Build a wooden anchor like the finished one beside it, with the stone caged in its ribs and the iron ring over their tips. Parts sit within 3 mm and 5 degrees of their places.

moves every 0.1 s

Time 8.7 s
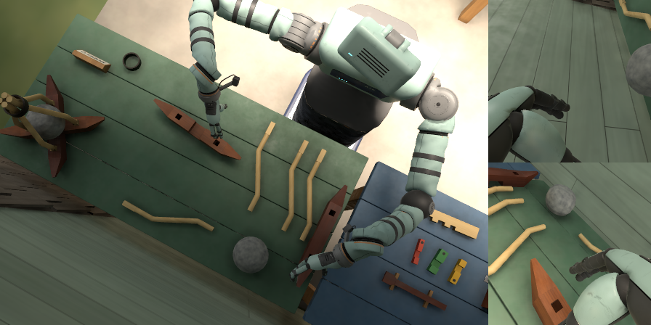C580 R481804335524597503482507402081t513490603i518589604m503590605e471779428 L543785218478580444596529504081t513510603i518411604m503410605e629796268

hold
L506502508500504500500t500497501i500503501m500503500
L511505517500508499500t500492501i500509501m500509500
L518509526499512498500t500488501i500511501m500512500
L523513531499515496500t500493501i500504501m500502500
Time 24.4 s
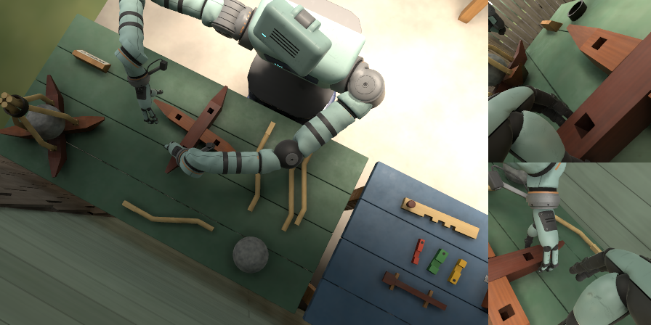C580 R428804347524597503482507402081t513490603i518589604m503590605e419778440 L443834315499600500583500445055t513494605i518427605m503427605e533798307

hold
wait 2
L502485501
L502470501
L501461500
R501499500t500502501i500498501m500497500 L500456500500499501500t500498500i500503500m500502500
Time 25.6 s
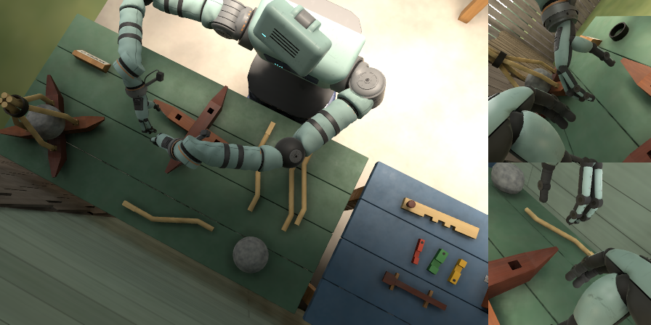C580 R425813336529595488481493402059t513503604i518575605m503575605e417786437 L439796313489599497588508454049t513491605i518430605m503429605e532778305

R511512456487501490500t500503500m500499500 L496445495499490509500
R518503454489502488500t500505500i500498500m500499500 L499444494499489509500
R523499454492503487500t501515499i500490500m500494500 L501447492498488510500
R524495454495504486500t500501500i500499500m500498500 L503447488498487511500
R525493455496504485500t500497500i500500499m500498500 L506450485499486511500
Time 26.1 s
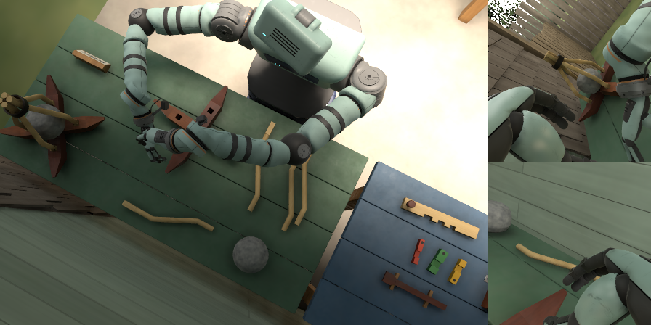C580 R433816313547584472475482405043t513514604i518568606m504571605e415801417 L437769309474596490593522472050t513492605i518430605m503429605e535764304

R526491456497503485500i500503500 L510454482499485511500
R527491457499503485500i500501500 L514459479499485511500
R528491457500504485500e509516452 L518465475500485511500e519489485
R529491457501504486500e512514453 L521473472501485511500e522494482
R530492457502504487500 L525481469502485511500
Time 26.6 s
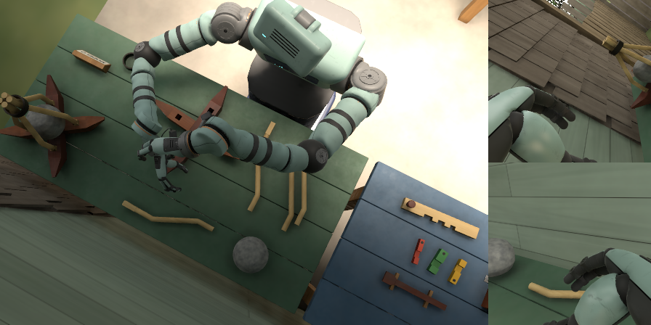C580 R449812286568565467464491407050t513508604i518571605m504571605e419809392 L444746294458588479590543501050t513492605i518430605m503429605e545756297

R530492458503504487500 L530487466503485511500
R531493459503504488500 L534496463504486510500
R532495459504503490500 L535503461505487510500
R533496459504503492500 L536510461507488510500
R533497459504504494500 L536515462508489509500
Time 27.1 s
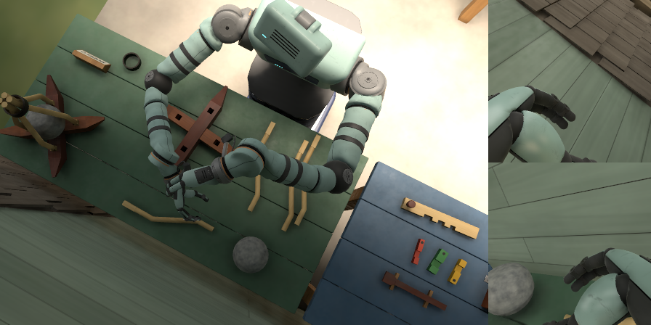C580 R466810263579552468459506409050t513508604i518571605m504571605e429809368 L461745273447581475576559528050t513492605i518430605m503429605e563764284

R533499460503503497500 L536518463509490507500
R534500461503503500500 L535520464509491507500
R534499462501503503500 L534523466510492507500
R532500466499503506500 L534525467511493506500
R524506476499502506500 L533527467511493505500
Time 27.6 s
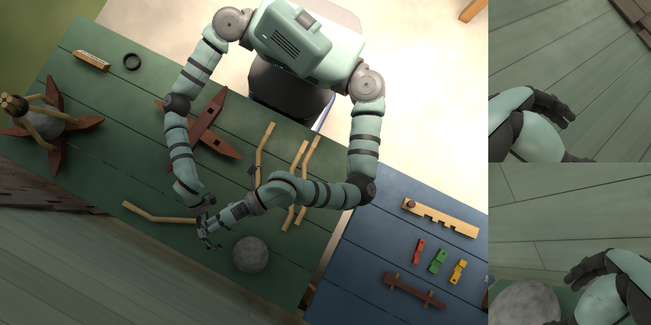C580 R482811243577554467455509411050t513508604i518571605m504571605e446804348 L478757255440578479562561549050t513492605i518430605m503429605e583779277

R514510488499501504500 L532528469512494505500
R506506496 L531530471514495505500
R502501500 L530532471514496504500
L530532472515496504500
L530533473517496504500
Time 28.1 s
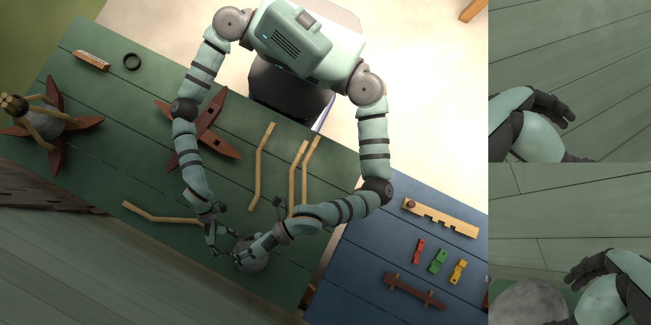C580 R487814237574557465454506411050t513508604i518571605m504571605e451804345 L498776235434575494550549572050t513492605i518430605m503429605e599791278

L529534475517497503500
L527534477518498503500
L525533480518499502500
L522532483518500502500
L520531486518500502500
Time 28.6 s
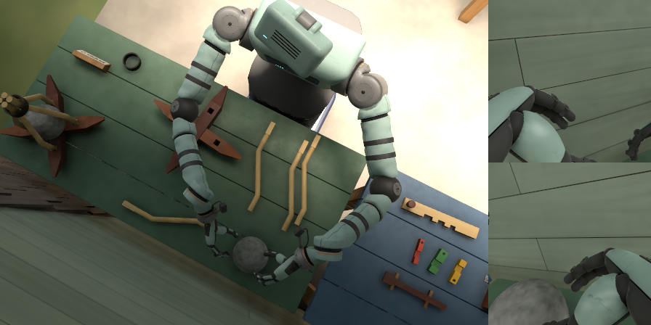C580 R487814237574557465454506412050t513508604i518571605m504571605e451804345 L512795223430569518545524586050t513492605i518430605m503429605e606798280

L518529490518500501500
L515527494518501501500
L512526497517501501500
L507525500512501500500
L503521501506501500500
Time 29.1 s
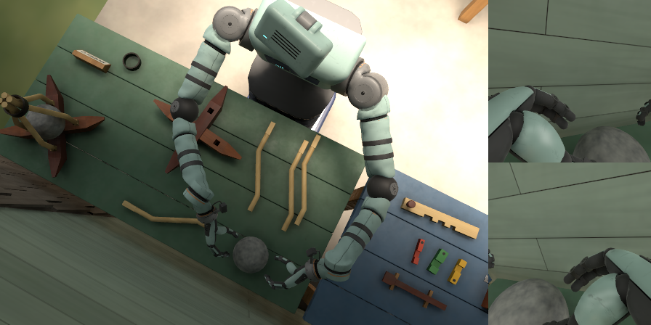C580 R487814237574557465454506412050t513508604i518571605m504571605e451804345 L520811220429558539546497589050t513492605i518430605m503429605e605803282

L502512501503500500500
hold
hold
hold
hold
L499498502
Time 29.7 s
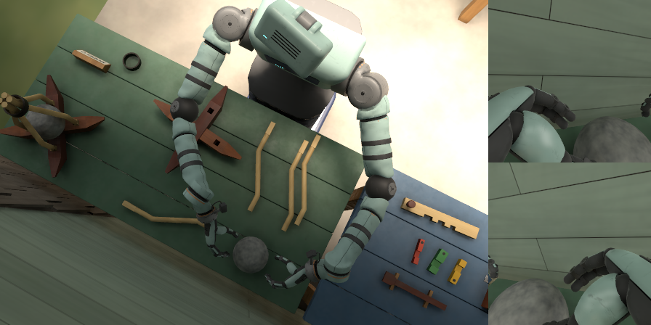C580 R487814237574557465454506412050t513508604i518571605m504571605e451804345 L520815220429557541546494588050t513492605i518430605m503429605e605804282

R499498503 L498497503
R498498503
hold
hold
hold
R500509502 L499509502
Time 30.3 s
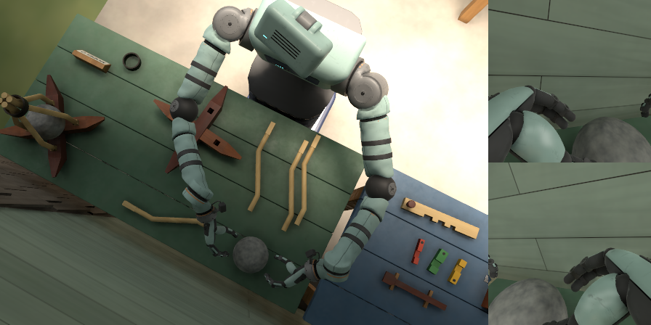C580 R487814237574557465454506412050t513508604i518571605m504571605e450804345 L520814220429557541546494588050t513492605i518430605m503429605e605804282

R500521502 L499521502
R500528501499500500500 L500528501
R500530501 L500530500
R501529501 L498529501
R503526501 L496526503
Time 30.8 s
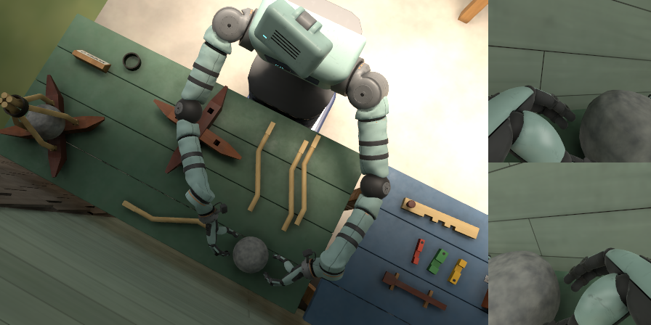C580 R487830237574557465454505411050t513508604i518571605m504571605e453811347 L520830220429557541546494588050t513492605i518430605m503429605e602812284

R506519499 L493519505
R509512497 L491513507
R510505496 L490505508
R511500497 L489500508
R510498498 L490497506
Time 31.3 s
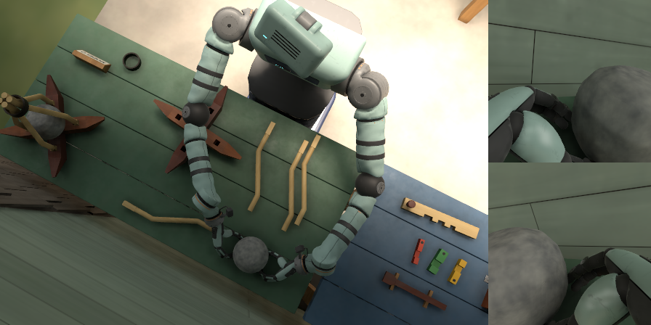C580 R491837235574557465454505411050t513508604i517571605m504571605e459813345 L515837222429557541546494588050t513492605i518429605m503429605e600815286

R509497498 L491496506
R508496499i501497500 L492496507
R507494501i502499500 L493496506
R506491502t504508500i502496500m500498499 L494492506t503494500i502506501m500502500
R506486502t504514500i502492500m500496499 L495487506t503489499i502509500m500504499
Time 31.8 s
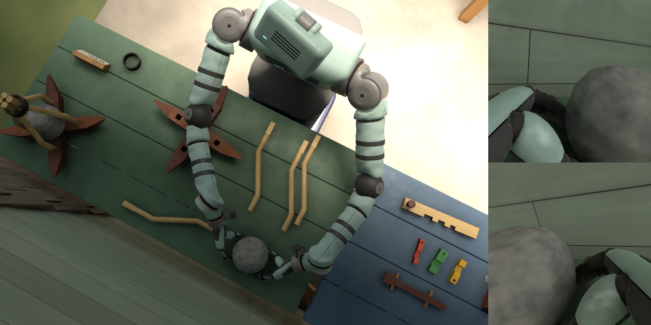C580 R493837233574558465453506412055t508505604i516575605m504571605e461812344 L513837223429557540546494589054t509494604i515426605m503429605e600815286

R506482502t505520499i502487500m500494499 L496483505499501500500t504484499i502513500m500505499
R506478503t507518499m500496500 L496479505t506486499
R505472504t508514499i502489500m500498500 L496473507t509491500i503511500m500501500
R505466503t509508500i503492500m500501500 L496468507t511495501i503509501m500499501
R506463503t509505501i503494501m500502501 L496465506t511497501i503508500m500498500
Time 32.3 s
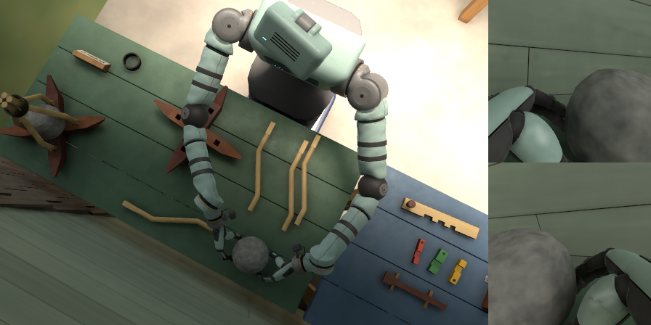C580 R493829233573558464453506412047t503510603i515574605m503566605e458809343 L513828223429558540545495589049t504491604i515425605m503433605e602811284

R506462503t509503501i503496501m500503501 L497464505t511498501i502507500m500498500
R506466502t509502501i503496501 L497467505t510499501i502506501m500498500
R505471502t509501501i503497500m500502500 L496472506i502505501
R505481503 L496482506
Rt510503501 Lt511494501i502508500
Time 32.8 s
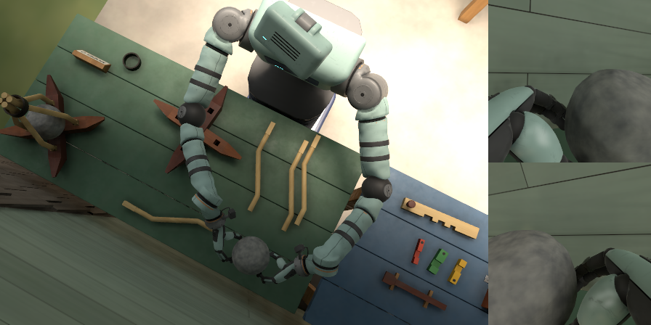C580 R493817233573558465453506412052t503507603i515575605m503569605e457804342 L513816223429558540546495589052t505493604i515425605m503431605e602806282

Rt510507501i503494501m500499500 L496493505t511489500i502510500m500502500
Rt510510501i503492501 Lt512486500i502511500m500503500
Rm500498500 Lt512487500 B500501500
Lt512490500i502509500m500501499 B500509500
Lt512493501i502508501m500499500 B500523500
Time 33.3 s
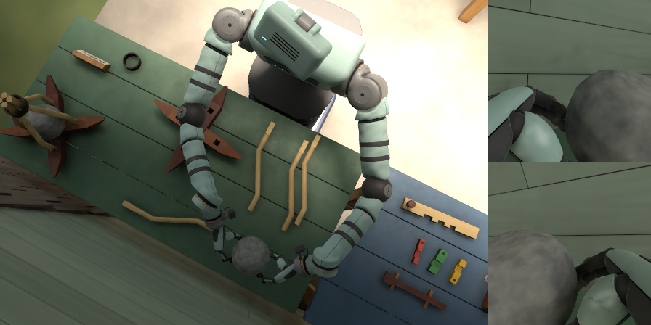C580 R494817233574558465453506412051t503509604i515576605m503568605e458804341 L513816223429558540546494589050t505492604i514426605m503433605e604805281

Lt511495501i502507500m500498500 B500537500
Rt510507500i503492500 Lt510497501i502506501m500498501 B500548501
Rt510507501 Lt507496500i503506500 B500553501
Lt507493500i503508500 B499552501
Rt510505501i503494501m500501500 Lt508488500i503510500m500502499 B499544501
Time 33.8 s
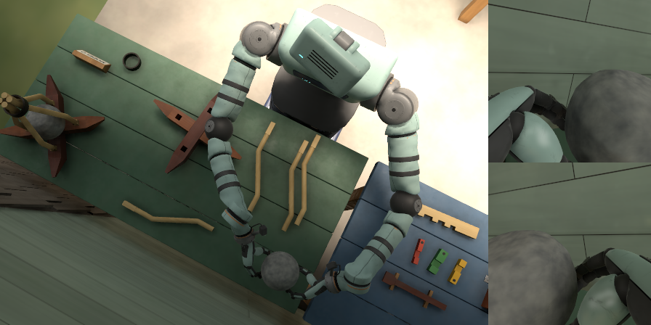C580 R518817220573558465453506412051t502508603i515575605m503568605e481804329 L538817210429558540546494589052t504493604i515426605m503431605e627806270

Rt510504501i503495501 B500532501
Lt510491501i503509501m500501500 B500517500
Rt510505501 Lt510494501i503507500m500499500
Rt510508501i503492501m500499500 Lt510496501i503507500
Rt510510500i503491500 Lt510497501i503506500m500498500
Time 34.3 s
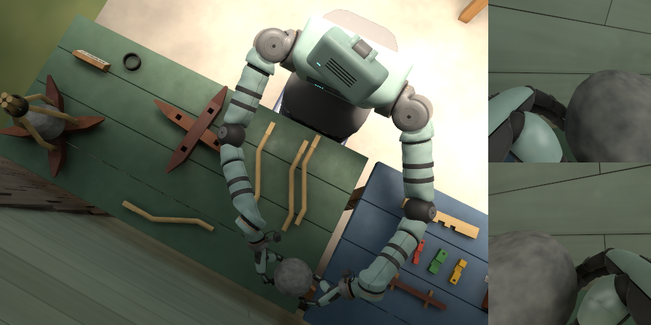C580 R525817217574558465453506412052t502508603i515576605m503568605e488804326 L545816207429558540545494589051t504492604i515425605m503432605e634805266

hold
Lt509495501
R507491502t511508501i503492500 Lt509492501i502508501m501501500
Rt511505501i503494500m500501499 Lt510490500i502510500m501502500
Rt511503502i503495501m500501500 Lt510489500
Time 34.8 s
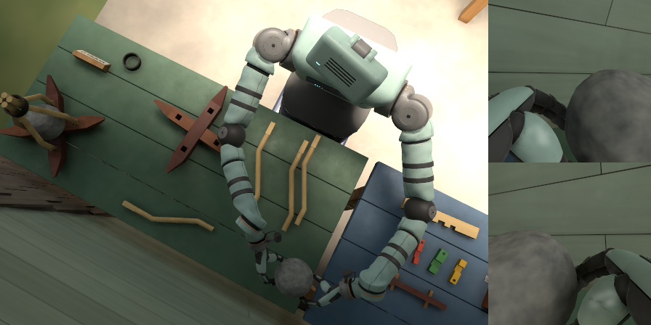C580 R526817216573558465453506412051t502509603i515575605m503568605e489804325 L545816206429558540545494589051t504492604i515426605m504431605e635806266

Rm500502500 Lt510488500i502511500m500502500
Rt511502501i503496500 Lt510490500i502510500m500501500
R502491508t511505501i503494500 L494493511t510493501i502508501m500499500
R496491517t511510500i503491500m500498499 L488493520t510495501i502507501
R489491527t511516499i502487500m500496499 L481492530t510497501i502506501m500498500
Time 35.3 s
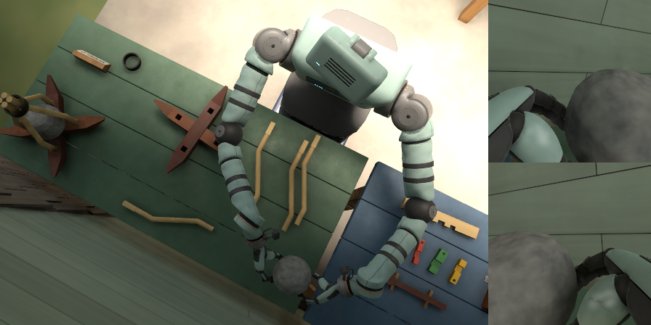C580 R524816219573558465453506412052t502508603i515575605m503569605e485805328 L544817209429558540545494589051t504492604i515425605m504432605e636806266

R484492535t510514500i502489501 L476492537i502506500
R482492538t510510501i503491501m500499501 L474492541t510492501i502509500m500501500
R482492538t510506501i503493501m500501501 L474493541t511488500i502512500m500502500
R483492537t510504501i503494500m500502500 L474493541t511486500m500503500
R483493538t510503501i503495500 L474493541t511487500
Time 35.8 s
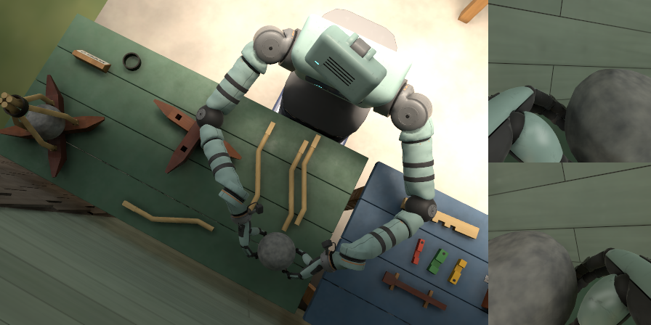C580 R512816238573558464453505412050t502509603i515576605m503567605e469812343 L531816228429558540545495589050t504492604i515426605m503433605e637808267

R482493538t511502501m500502500 L474493541t511489500i502510500m500501500
R482493538 L474493542t511492500i502508500m500499500
R482493538t510502501i503495501 L474493542t512494501i502507500m500498500
R482493538 L474493541t511496501i502506500m500497500
R482493537t510503501 L475493541t511497501i502505500
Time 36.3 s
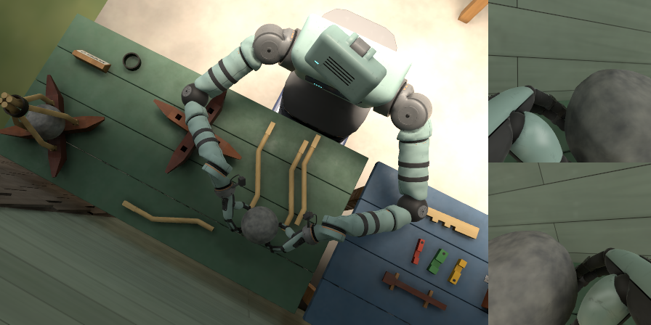C580 R499816258573558464453505412052t502508603i515576605m503569605e457814363 L518816248429558540546495589051t504493604i515426605m503432605e631811267

R482494537t510505501i503493501m501499500 L475494541t511495501
R505498495500500500500t509507501i502492501 L502499500500500500500t508490500i502506500m500501500
Rt504506500 Lt507491500
Rt503505500i500495500m500499500 L502501497t502493500i501504500
Ri500496499
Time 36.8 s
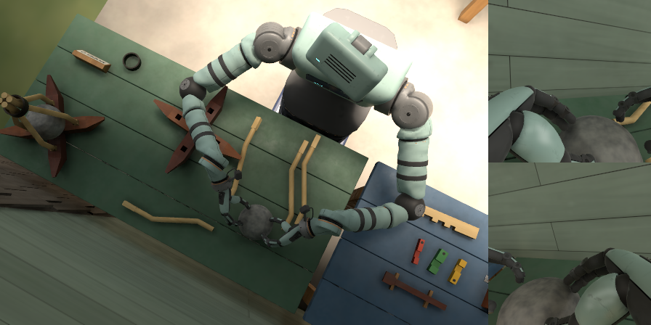C580 R498816261574557464453505412042t512514604i517569606m504568605e456813365 L517816251429558540546495589040t513485604i517434605m503432605e629812268

R501498501
Rt500494500i501503500m500502500 Lt500506500i500496500m500499500
Rt500493500 Lt500508500i500494500m500497500
Rm500502500
Ri500502500
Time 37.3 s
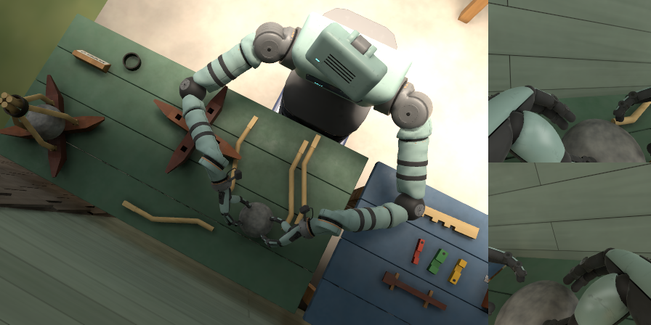C580 R498816261574557464453505412048t513510604i518570606m504570605e456814365 L517816251429558540546495589048t513490604i518430605m503430605e629812267

hold
hold
hold
Le500495498
Le505481493
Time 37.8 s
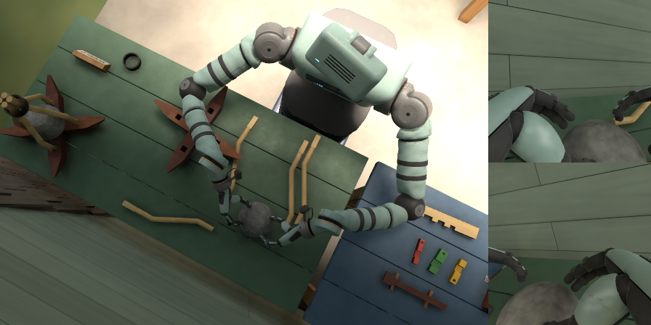C580 R498816261574557464453505412049t513508604i518571605m504570605e456814365 L517816251429558540546495589050t513491604i518429605m503429605e629811267

Le507469490
Le506465490
Le504464491
Le501466493
Le499473496
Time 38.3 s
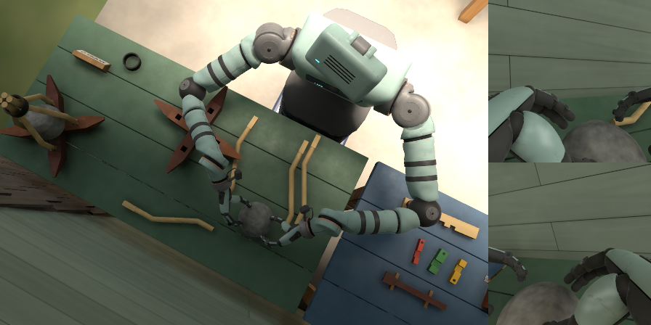C580 R498816261574557464453505412049t513508604i518571605m504570605e456813365 L517816251429558540546495589050t513491604i518429605m503429605e633793262

hold
hold
hold
hold
hold
Re495490499
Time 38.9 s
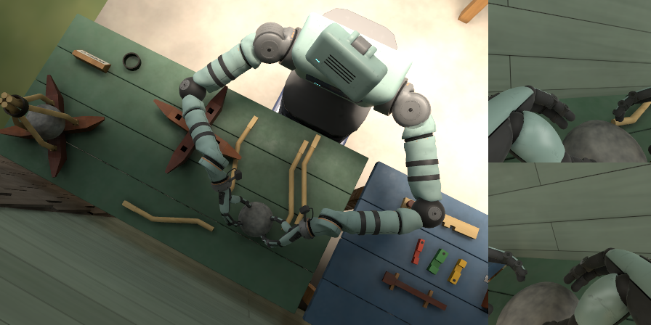C580 R498816261574557464453505412050t513508604i518571605m504570605e456813365 L517816250429558540546495589050t513491604i518429605m503429605e633789262

Re490479500
Re491478501
hold
hold
hold
hold
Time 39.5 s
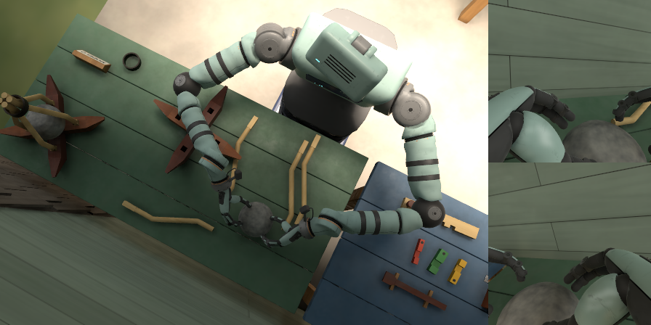C580 R498816261574557464453505412050t513508604i518571605m504570605e452806366 L517816251429558540546495589050t513491604i518429605m503429605e633789262

R493501506 L511503498
R486505512 L520509496500500501500
R485511514 L517519497
R488516512 L510528499
R492523507 L504532500501501500500
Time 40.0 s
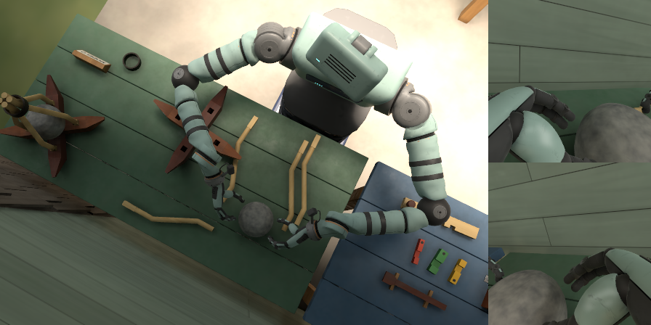C580 R492820265574557464453505412050t513508604i518571605m504570605e450807373 L523822249429557540546495589050t513492604i518429605m503429605e639794264

R498528503500499500500 L499531502
R502527500 L494524504500500500500
R505524499 L491516506
R508517498 L490507507
R510511496 L490501507
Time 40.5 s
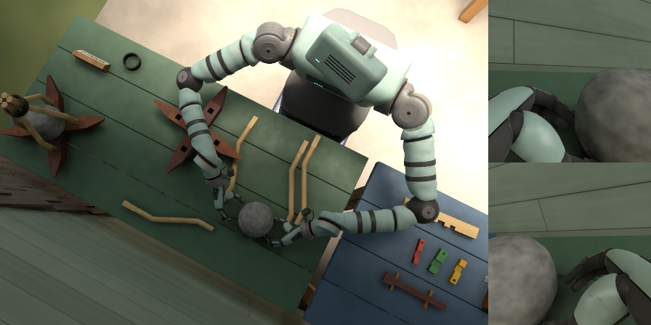C580 R492835266574557465454505411050t513508604i518571605m504570605e453815374 L520837251429557541547494588050t513492604i518429605m503429605e635803265

R512504495 L494498505
R511499495 L497497503
R509498497 L496497504i501502500
R509498498 L494497506i501502500
R508497498i501497500 L493497506i502502501
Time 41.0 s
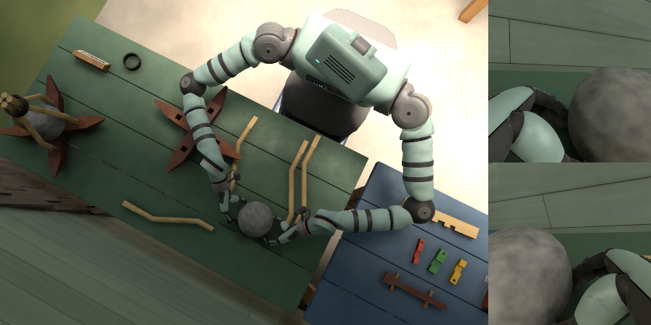C580 R497837263574558465453505412052t511507604i516574605m504570605e456817371 L518837252429558540546494589053t510494604i516428605m503429605e633804265

R508496499t502501501 L494496506i502503501
R507492500i502495500 L495492506t505497500
R506488500t504502501i502494500 L496488506t506496501i503505501
R506484500t506503501i503493501 L497484506t508496501i503506501e495491496
R507480500t508504501i504493501 L497480506t510495501i503506501e495488496
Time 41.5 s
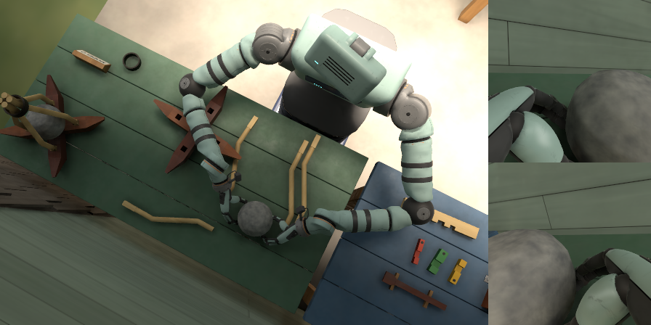C580 R497835262573558465453506412055t507505604i514574605m503570605e455816370 L517835252429558540546494589054t507495604i515427605m503429605e633803265

R507474501t510505501i505492501 L497474506t511494501i503507500e495486496
R507468501t511506500 L497469506t512494501e495483496
R507465501t512507500i505491500 L497466506t514493501i504507500e495481495
R506464500t513507500i505490500 L497465506i504507500
R506468500t514508500 L497468506t515491500i504508500
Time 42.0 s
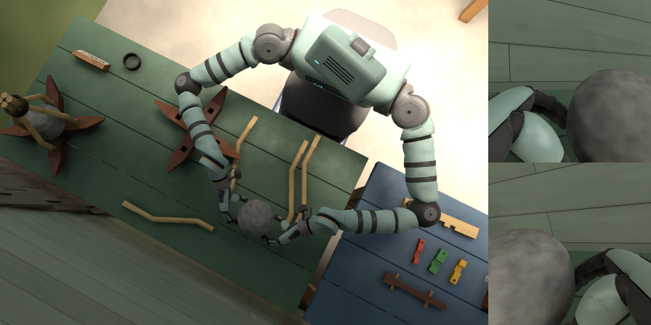C580 R497822263573558464453505412054t508505604i516573605m503570605e452809369 L517821252429558540546495589054t508495604i516427605m503429605e634794263

R507473500i505490500 L497473506t515490500i504508500
R507482500t514510500i505489500 L497483506t516490499i504509500
Rt514510500 L496490506t516489499
R507493500t514511500i505488500 Li504510500
Lt516488499
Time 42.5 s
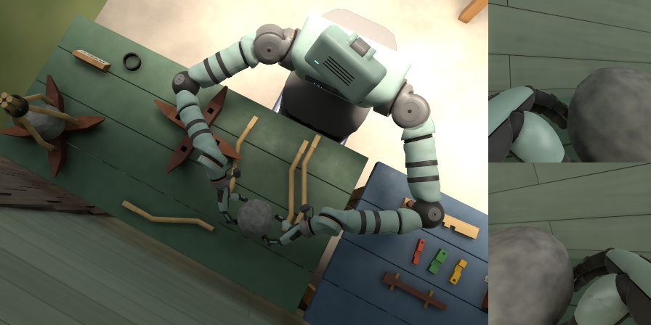C580 R497816263573558465453506412054t511505604i518573605m503570605e451806368 L517816251429558540546495589054t511495604i518427605m503429605e634791262

R507493502t513512499 L495494508i503511500
R503493509t513513499i503487500 L490494516t516487499
R498493517499499499500 L484494524t516486500i503512500
R493494525499500499500t512513499i503486500 L479494532
R490494529t512514499i503485500 L476494536500502501500t516485499
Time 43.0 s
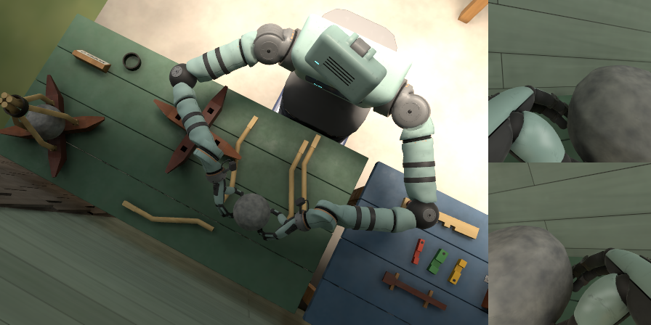C580 R492816269573558464452506413054t513506604i519574605m503570605e449804376 L513816258429558540546494589054t511495604i519427605m503429605e630793262

R489495530 L476494538i502514499
R490495530499499499500i502484499 L476494538
R490495530t512515499i502483499 L476494538501502501500t517484498i501515499
R490494530499500499500 L475494537e467505503
R490494530i502483499 L476494537i501515499e467505505
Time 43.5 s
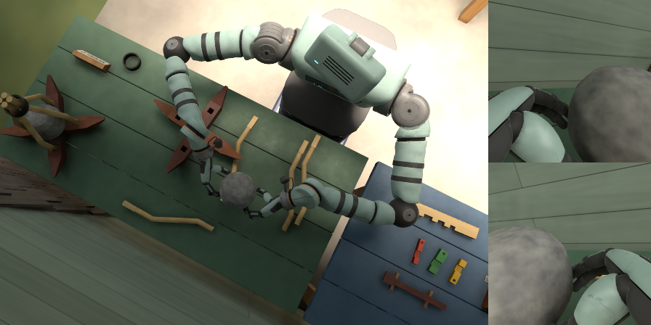C580 R481816286572558462451505413054t513506604i518573605m503570605e445797396 L502816275430558541547494588054t512495604i518427605m503429605e617798263

R490495530t512516499i502482498 L476494538500502502500t517482498i501516499e467507507
R489495530 L476494538
R489495530500500500500t512517499i501481498 L476495537501502501500
R490494530 L476495537t518481498i502516499
R490494530t512518499i501481498 L477495537i502517499
